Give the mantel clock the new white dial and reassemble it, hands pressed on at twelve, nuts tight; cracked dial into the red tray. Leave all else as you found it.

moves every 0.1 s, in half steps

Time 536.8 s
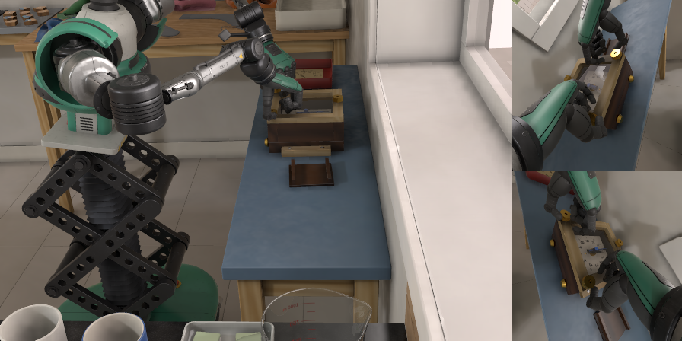C528 R506655601500600499578501562017t517524606i517569608m506544574r490540566l479539560e439606516 L504653636501600500434500575017t518476606i517431608m506456574r490460566l479461560e459590735

R471500519 L514502532t499500500
R466498534 L528500537e487504516
R478498545 L543500527t494499500e500500503
R468500514t504502500 L516500538t493497499e480504522
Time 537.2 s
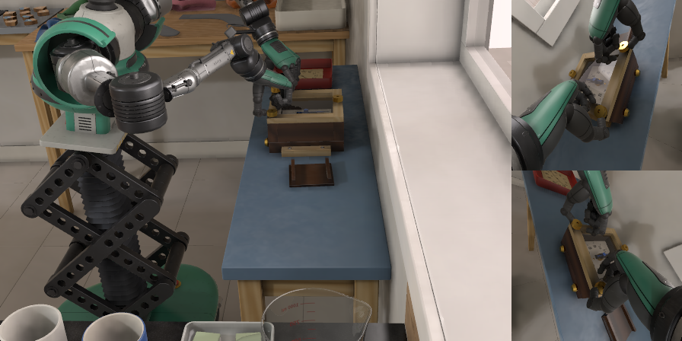C528 R499654608501600499578500562018t517524607i517569608m506544574r490540566l479539560e441606517 L508653643501600500434501575019t518478608i517431608m506456574r490460566l479461560e457591737

R454504470t502502499 L478502552t494496498
R478500458t500501500 L461498519t499499499
R515498472 L468498474t501500500
R527498464t499500500 L469500469t502500500
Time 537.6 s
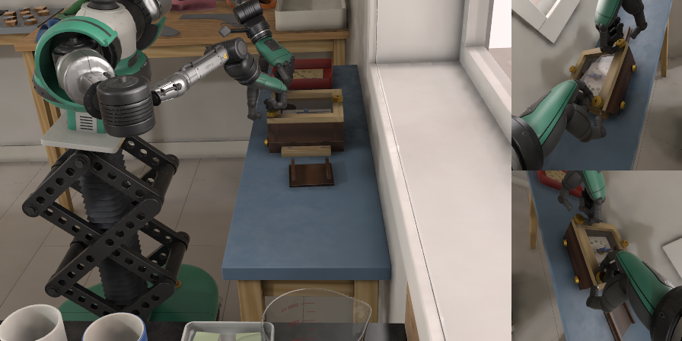C528 R498654602500600499578500563018t517525607i517572609m506544574r490540566l479539560e435606513 L502653645501600500433501574019t516475606i516426609m506456574r490460566l479461560e453592742

R522500455 L460502474i501504498
R532500486i500496499 L489500462501500502500i501507498e524486475
R548498530i500496499e554494533 L526500450i501508498e547480450
R523498540i500499500 L537500482i500503499
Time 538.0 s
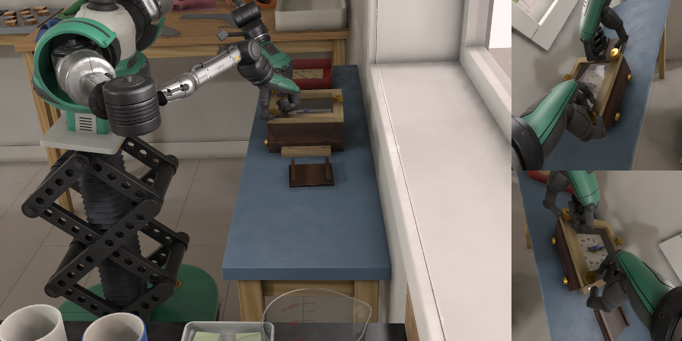C528 R505654601500600499578501562017t517525606i517569608m506544574r490540566l479539560e438606514 L503653637501600500433500575016t517475606i517432607m506456574r490460566l479461560e458590736

R483500530 L528502524i500499500
R470500536i500501500 L531500534
R478498545t504500500 L542498525
R468500514t505502499 L515500540t494497499
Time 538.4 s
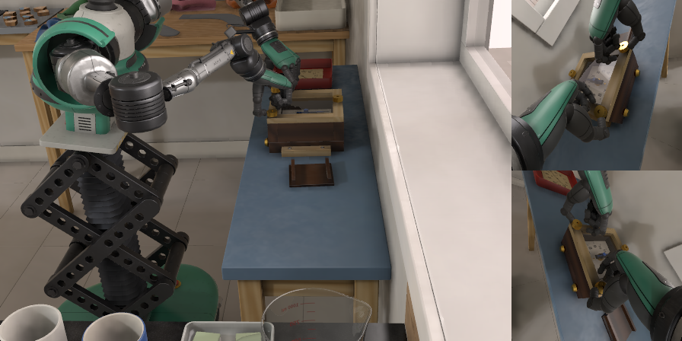C528 R499654608501600499578500562018t517524607i517569608m506544574r490540566l479539560e441605517 L508653643501600500433501574019t519478608i517431607m506456574r490460566l479461560e457591737

R456504469 L478502552t494496498
R478502458t500501500 L463502518t498498499
R514496473t499500500 L471496475t501500500e506490492
R526498465 L469498469e511484488
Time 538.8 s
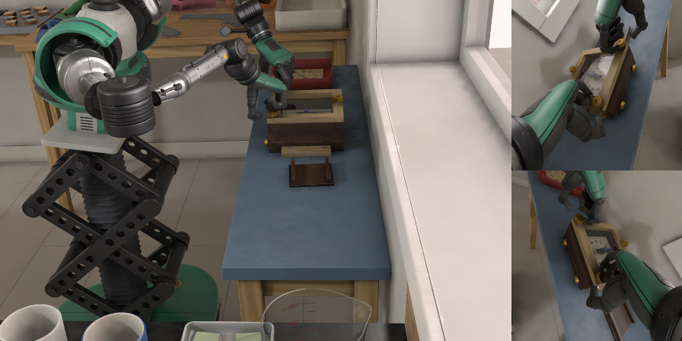C528 R498655602500600499578500563018t517525606i517572608m506544574r490540566l479539560e435606513 L503653645501600500433501574018t516475606i516426609m506456574r490460566l479461560e453592742

R522500455i499497499 L458502475
R535498486i500495499 L489502462i501507499
R548498530i500495499e553494532 L527500448i501508498
R523498540i500499500 L537500482i500503499
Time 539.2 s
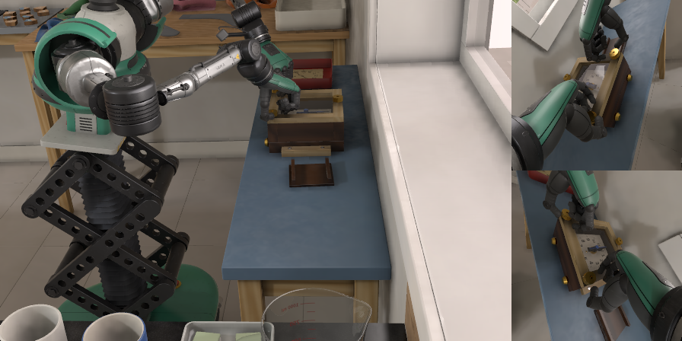C528 R505654601500600499578501562017t517524606i517568608m506544574r490540566l479539560e438606514 L503653637501600500434500575016t517476606i517432607m506456574r490460566l479461560e458590736

R485500528 L526502525i500499500
R470500536i500501500 L531498534i500499501
R476500546 L542498525t495498500
R466502515t505502499 L515500540t494496499
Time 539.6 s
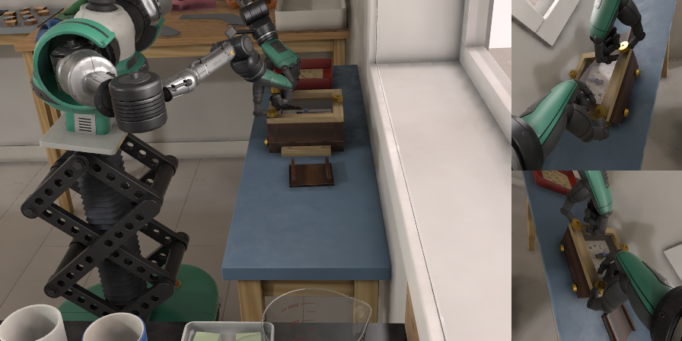C528 R499654607501600499578500562018t516524607i517569608m506544574r490540566l479539560e441605517 L508653643501600500433501575019t518478608i517431608m506456574r490460566l479461560e457591737

R456502472t503502499 L477502553t495495498e453510547
R479500460t501501500 L461502519t499498499e468500527
R515496472 L468498474t501500500
R526500463t499500500 L469502469
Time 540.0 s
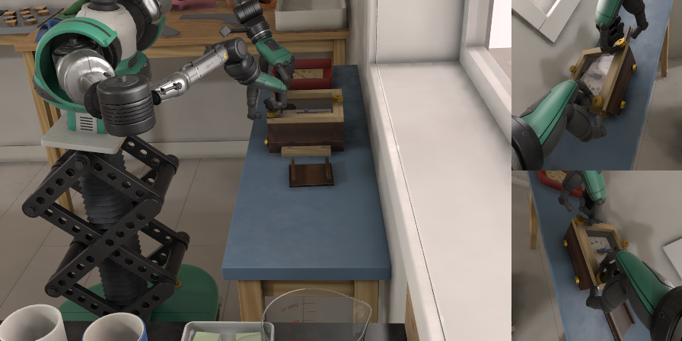C528 R498654602500600499578500563018t518525607i517572608m506544574r490540566l479539560e435606513 L503653645501600499433501574018t516475606i516426609m506456574r490460566l479461560e453592742

R524500451 L460502474t501501500
R534500485i499495499 L488502461i501507498
R547498531i500496499 L524500448i501508498
R523498543i500499500e543492527 L537500482
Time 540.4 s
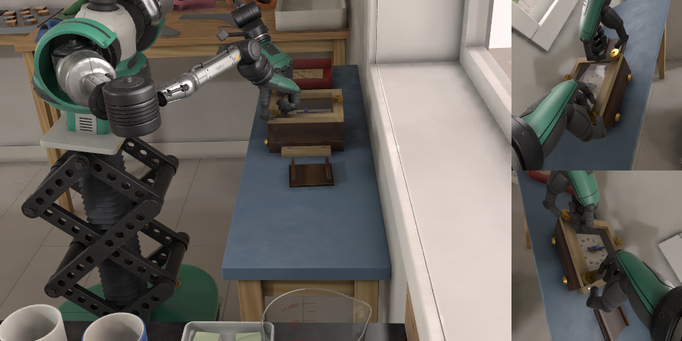C528 R505654601500600499578501562016t517525606i517568607m506544574r490540566l479539560e438606514 L503653637501600500433500575016t517476606i517432607m506456574r490460566l479461560e458591736

R483502530 L527502527i500500501e489502509
R471500534i500501500 L531500534i500499500e486498514
R476500546t505500500 L542498525t495498500e498500501
R466500515t505501499 L514500538t494496499i500499500
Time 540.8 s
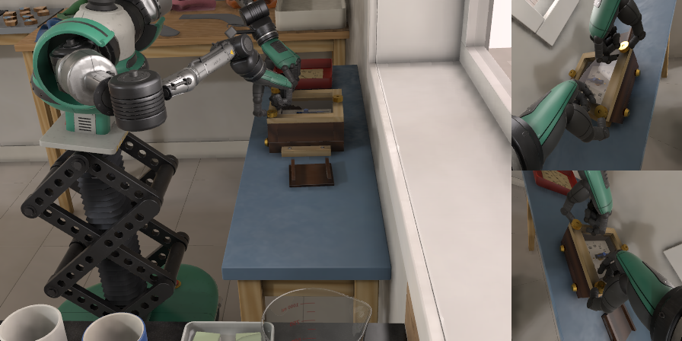C528 R499654607501600499578500562018t517524607i517569608m506544574r490540566l479539560e441605517 L508653643501600500433501575019t518478608i517431607m506456574r490460566l479461560e457591737

R456504472t503502498 L477502553t495495497
R479502460t500501500 L461500519t499498499
R515496472t499500500 L469498476t501500500
R527498464 L469500469
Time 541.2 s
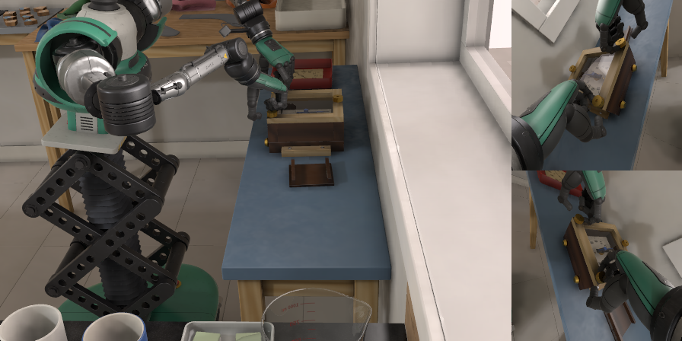C528 R498655601500600499578501563018t517525606i517572609m506544574r490540566l479539560e435605513 L503653646501600500433501574018t516475606i516426609m506456574r490460566l479461560e453592742

R522498455i499497499 L458502475
R534498487i500495499 L488502461i501507498
R547498531 L526502447i501509498e549484449
R523500540i500499500 L539500481i500504499e525486471
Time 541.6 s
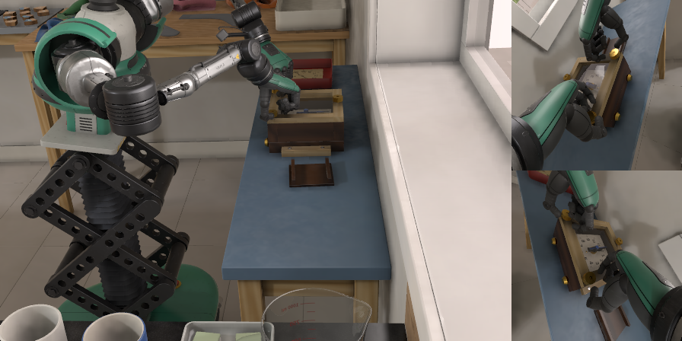C528 R505654601500600499578501562017t517524606i517568608m506544574r490540566l479539560e438606514 L503653637501600500433500575016t517475606i517432607m506456574r490460566l479461560e458590736

R485502528i500501500 L527500527i500500501
R471498534 L531498534
R480498548t505501500 L542498522i500499500
R486500524e508492506 L527500519t494496499
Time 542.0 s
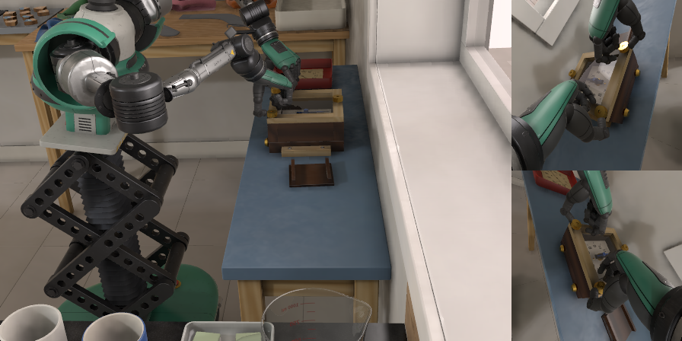C528 R500654608501600499578500562018t517523607i517570608m506544574r490540566l479539560e441606517 L508653642501600500433501574019t519478608i517431608m506456574r490460566l479461560e457591737

R490504488t503503499 L498502520t494495497
R493502467t500501500 L473500505t498498498
R501498470t499500500 L468496490t501500500
R504496483 L481498490
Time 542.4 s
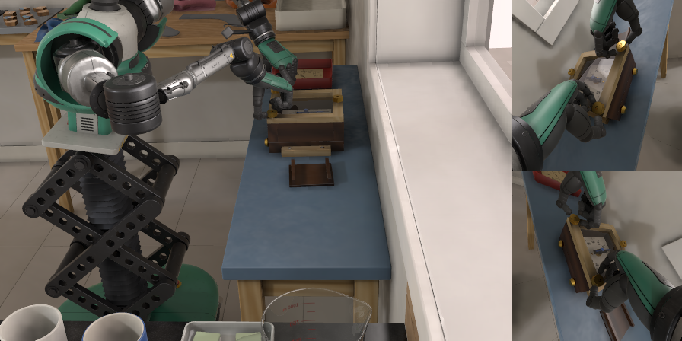C528 R500654602500600499578500562017t518525606i517569608m506544574r490540566l479539560e438605514 L504653643501600500433501575016t516475606i517431607m506456574r490460566l479461560e455592739

hold
hold
hold
R508500491 L491498489
